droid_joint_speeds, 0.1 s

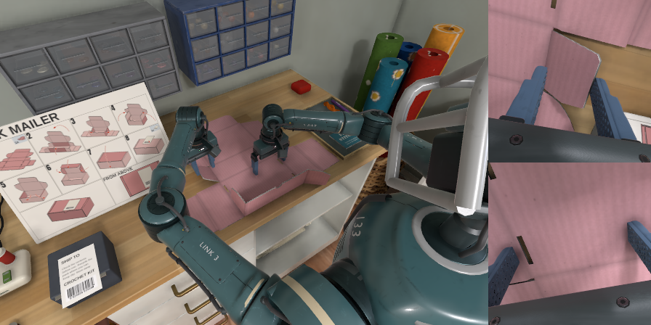R joints 76 18 -75 77 -106 96 -124, 526 -68 15, 1 0 -100, 0 100 0, 110. L joints 92 21 -92 58 -86 88 -143, 597 145 65, 1 -5 -100, -1 100 -5, 45. Torso joints 427. Base. Camera 29 325 706, 59 -34 -73, -54 -84 -4

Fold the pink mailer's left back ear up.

[0.00, -0.01, 0.00, -0.01, 0.00, 0.01, 0.00, 0.00, 0.02, -0.26, 0.02, -0.14, 0.01, 0.02, 0.12, 0.60, -0.001, 0.000, 0.000, 0.00]
